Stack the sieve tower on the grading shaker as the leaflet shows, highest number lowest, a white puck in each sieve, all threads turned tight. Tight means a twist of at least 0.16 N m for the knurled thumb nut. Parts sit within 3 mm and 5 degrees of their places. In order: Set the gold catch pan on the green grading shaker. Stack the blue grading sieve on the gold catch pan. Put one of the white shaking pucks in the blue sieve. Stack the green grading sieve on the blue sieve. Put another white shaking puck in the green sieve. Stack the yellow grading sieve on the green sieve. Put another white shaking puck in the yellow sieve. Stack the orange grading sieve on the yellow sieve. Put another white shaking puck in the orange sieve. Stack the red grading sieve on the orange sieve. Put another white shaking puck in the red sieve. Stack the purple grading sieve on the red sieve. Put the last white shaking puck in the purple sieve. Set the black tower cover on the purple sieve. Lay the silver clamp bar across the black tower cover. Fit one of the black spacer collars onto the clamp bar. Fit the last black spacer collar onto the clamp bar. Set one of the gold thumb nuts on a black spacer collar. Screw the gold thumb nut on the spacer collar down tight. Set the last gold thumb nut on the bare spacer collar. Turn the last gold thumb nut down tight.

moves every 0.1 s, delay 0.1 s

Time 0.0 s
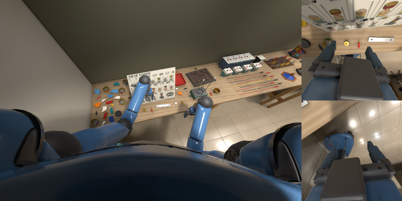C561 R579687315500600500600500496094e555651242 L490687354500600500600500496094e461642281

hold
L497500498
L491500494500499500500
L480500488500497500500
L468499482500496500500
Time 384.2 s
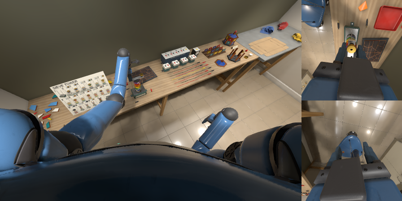C561 R607687296500600500574500432068e555651240 L455663389500600500446500584035e451621311

L500500500500452500500
L500500500500466500500
L500500499500494500500
L500499500501522500500
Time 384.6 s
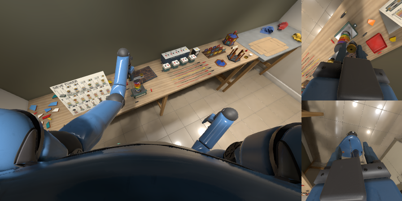C561 R607687296500600500574500432068e555651240 L456663389500600499408500540027e451621311

L500499500500542500500
L500500500500553500500
L500500500500556500500
L500500500500557500500
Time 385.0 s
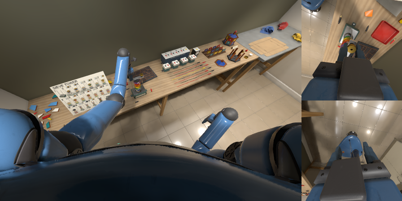C561 R607687296500600500574500432068e555651240 L456663389500600500451500587027e451621311

L500500499500557500500
L500499499500557500500
L500500499500557500500
L500500499500557500500
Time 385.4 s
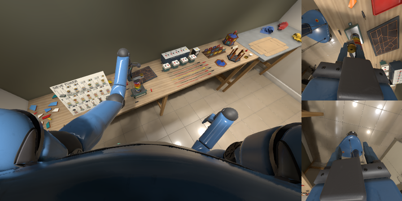C561 R607687296500600500574500432068e555650240 L455663388500600500535500594027e451622310

L500500499500557500500
L500500499499557500500
L500500499499558500500
L500500499500557500500
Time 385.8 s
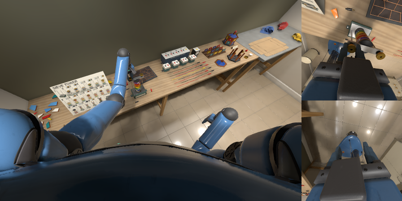C561 R607687296500600500574500432068e555651240 L456663389500600500594500534027e451621311

L500500499500557500500
L500500499500557501500
L499500499500558501500
L499500499499558500500
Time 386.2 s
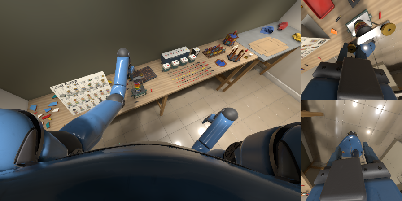C561 R607687296500600500574500432068e555651240 L456663389500600500586500450027e451622310

L499500499500557500500
L499500499500557500500
L499499499500557501500
L499499499500557501500
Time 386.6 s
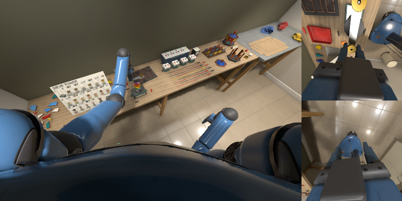C561 R607687296500600500574500432068e555651240 L456663389500600500528500404027e450622311

L499499499500557500500
L499499499500557500500
L499500499500557501500
L499500500500556500510
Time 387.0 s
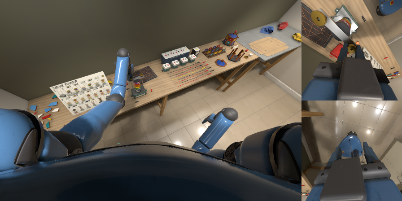C561 R607687296500600500574500432068e555651240 L456663388500600500436500423027e451622310

L499499500499548500508
L499499500500536501500
L499499500500520501500
L500500499500507500500
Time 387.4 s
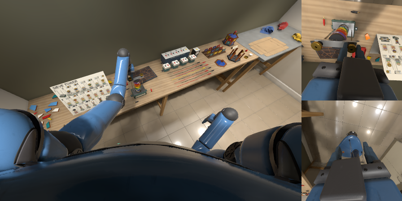C561 R607687296500600500574500432068e555651240 L455663389499600500403500477037e451622310

hold
hold
hold
hold
L500499501500485500500
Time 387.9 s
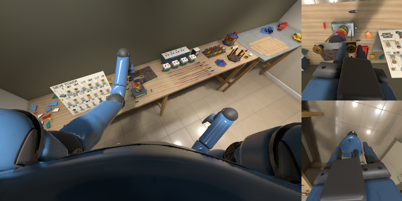C561 R607687296500600500574500432068e555651240 L456663388500600500402500480035e451622310

L500499500500469500500
L500500500500457500500
L500500499500448500500
L500499500500444500500
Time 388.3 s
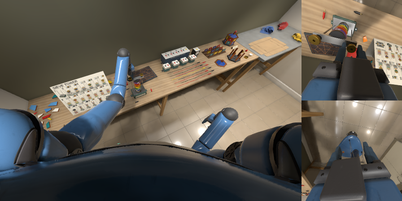C561 R607687296500600500574500432068e555651240 L456663389500600500425500434035e451622311

L500500500500443500500
L500500500500443500500
L500500499500443500500
L500500499500442500500
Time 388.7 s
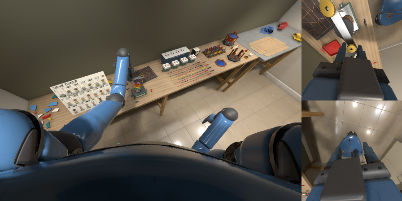C561 R607687296500600500574500432068e555651240 L456663389500600500490500400035e451621311

L500500500500442500500
L500499500500443500500
L500499500500443500500
L500500500500443500500
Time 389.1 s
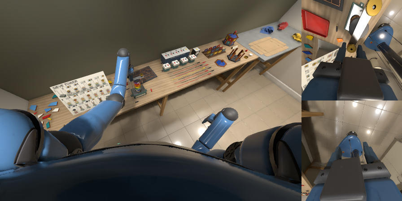C561 R607687296500600500574500432068e555651240 L456663389500600500578500437035e451621311

L500500500500443500500
L500500500500443500500
L500500499500443500500
L500499499500443500500
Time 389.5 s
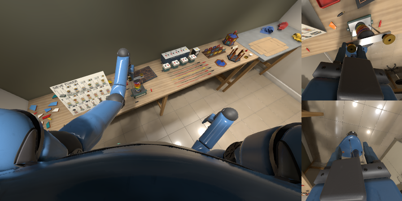C561 R607687296500600500574500432068e555651240 L456663389500600500598500518035e451621311

L500499500500443500500
L500500500501443500500
L500500500501443500500
L500500500500443500500
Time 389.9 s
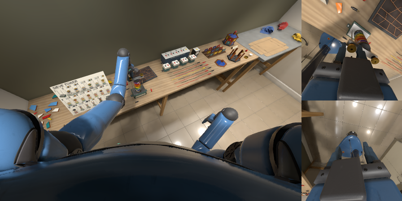C561 R607687296500600500574500432068e555651240 L456663388500600500549500587035e451622310

L500499500500443500500
L500499500500443500500
L500500499500443500500
L500500499500443500500
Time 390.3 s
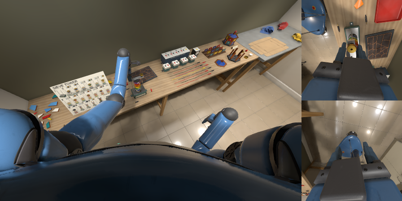C561 R607687296500600500574500432068e555651240 L456663389500600500476500597035e451622311

L500500500500444500486
L500499500500453500500
L500500500500466500500
L500500500500494500500
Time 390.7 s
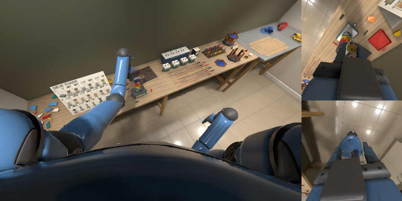C561 R607687296500600500574500432068e555651240 L456663389500600500410500544027e451621311

L500500500500522500500
L500500500500542500500
L500500500500553500500
L500500500500556500500
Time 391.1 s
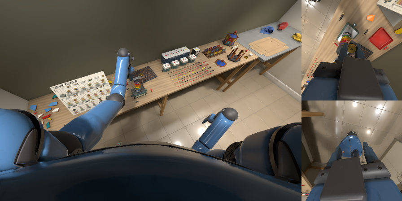C561 R607687296500600500574500432068e555651240 L456663389500600500434500575027e451621311

L500500499500557500500
L500500499500557500500
L500500499500557500500
L500500499500557500500
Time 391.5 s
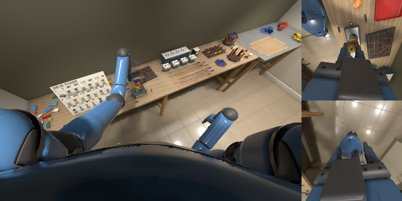C561 R607687296500600500574500432068e555651240 L456663388500600500514500599027e451622310

L500500499500558500500
L500500499500558500500
L500500499499557500500
L500500499499557500500
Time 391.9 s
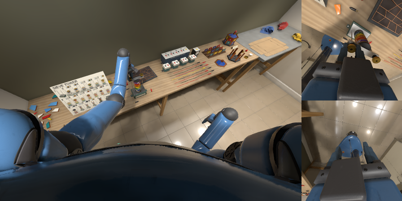C561 R607687296500600500574500432068e555651240 L456663389500600500579500562027e451622310

L500500499500557500500
L500500499500557500500
L500500499500557500500
L499500499500557500500
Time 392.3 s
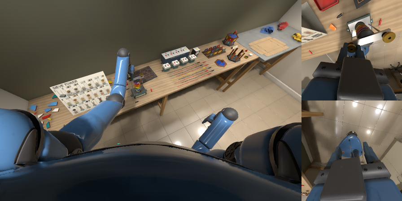C561 R607687296500600500574500432068e555651240 L456663389500600500595500469027e451622310

L499500499500557501500
L499500499500557501500
L499500499499558500500
L499500499499557500500
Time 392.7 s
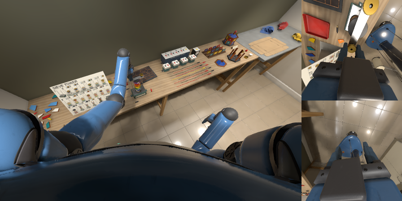C561 R607687296500600500574500432068e555651240 L456663389500600500538500408027e451621311

L499500499500557501500
L499500499500557501500
L499500499500557500500
L499500499500557500500
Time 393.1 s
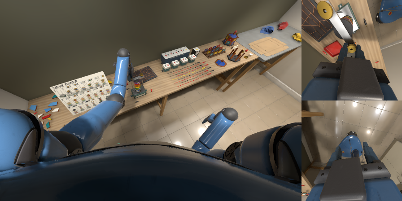C561 R607687296500600500574500432068e555651240 L456663389500600500464500407027e451622310

L499500499500555500510
L499500500500547500508
L499500500500537500500
L499500500500521500500
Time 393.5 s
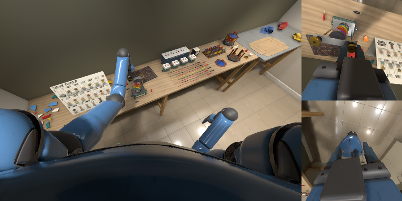C561 R607687296500600500574500432068e555651240 L455663389500600500405500468028e451622310

L500500500
L500500500500501500500
hold
hold
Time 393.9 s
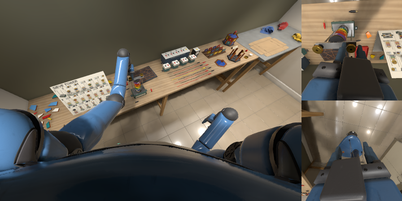C561 R607687296500600500574500432068e555651240 L455663388500600500402500480035e451622310

hold
L500499500500485500500
L500499500500469500500
L500500500500457500500
L500500500500449500500
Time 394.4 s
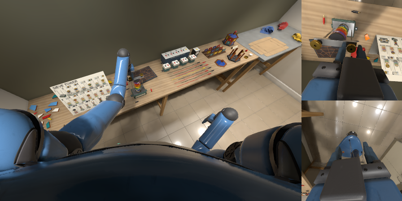C561 R607687296500600500574500432068e555651240 L455663389500600500413500450035e451622311

L500500499500444500500
L500499499500443500500
L500499500500443500500
L500499500500443500500
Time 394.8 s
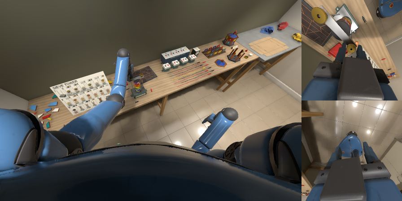C561 R607687296500600500574500432068e555651240 L455663388500600500479500402035e451622310

L500500500500444500500
L500500500500444500500
L500500500500443500500
L500500499500443500500
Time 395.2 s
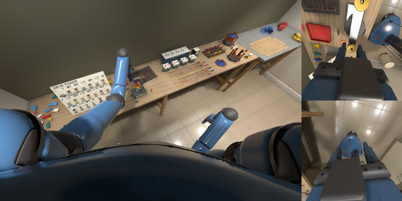C561 R607687296500600500574500432068e555651240 L455663389500600500561500420035e451622311

L500500499500443500500
L500500500500443500500
L500499500500444500500
L500499500500444500500
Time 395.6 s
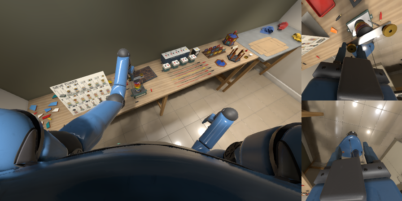C561 R607687296500600500574500432068e555651240 L455663389500600500600500495035e451622311

L500500500500443500500
L500500500501443500500
L500500500501444500500
L500500499500443500500
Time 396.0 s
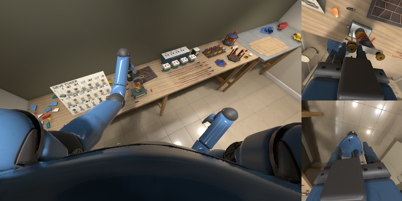C561 R607687296500600500574500432068e555651240 L455663389500600500569500572035e451622310

L500499499500443500500
L500499500500445500486
L500500500500453500500
L500500500500466500500
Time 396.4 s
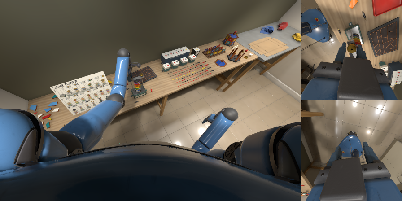C561 R607687296500600500574500432068e555651240 L456663389500600500493500600035e451621311

L500500500500494500500
L500500499500522500500
L500500499500542500500
L500500499500553500500
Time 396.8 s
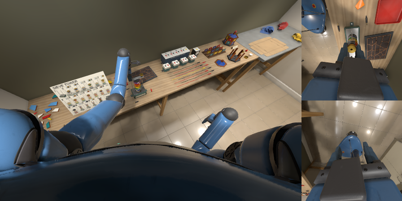C561 R607687296500600500574500432068e555651240 L456663389499600500489500599027e451621311

L500500499500556500500
L500500499500556500500
L500500499500557500500
L500500499499557500500
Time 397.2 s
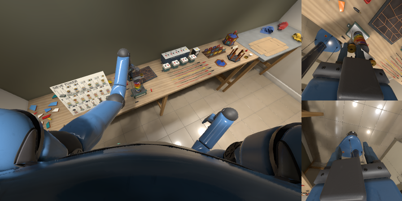C561 R607687296500600500574500432068e555651240 L456663389499600500573500568027e451622310

L500500499499557500500
L500500499500557500500
L500500499500556500500
L500500499499556500500
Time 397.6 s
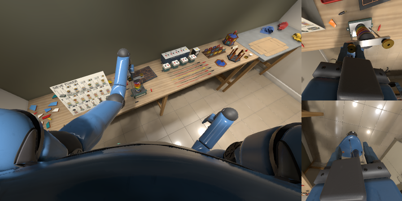C561 R607687296500600500574500432068e555651240 L456663389500600500600500499027e451622310

L499500499499557500500
L499500499500557500500
L499500499500556500500
L499500499500557500500
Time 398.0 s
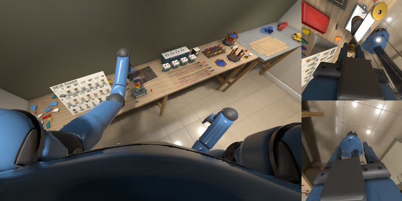C561 R607687296500600500574500432068e555651240 L455663389500600500556500417027e451622310

L499500499500557500500
L499500499500557501500
L499500499500557501500
L499500499500556500500
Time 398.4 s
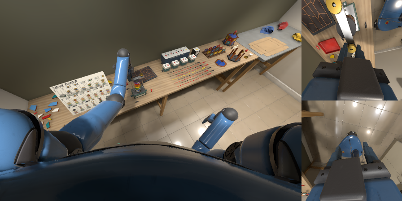C561 R607687296500600500574500432068e555651240 L456663389500600500484500401027e451622310

L499500499499556500500
L499500499500555501510
L499500499500547500508
L499500500499537500500
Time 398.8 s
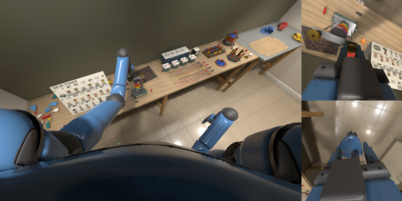C561 R607687296500600500574500432068e555651240 L456663388500600500415500447027e451622310

L500499500500521500500
hold
hold
hold
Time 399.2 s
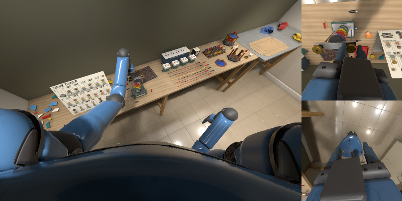C561 R607687296500600500574500432068e555651240 L456663388500600500402500479035e451622310

hold
hold
hold
L500500500500486500500
L500500500500471500500
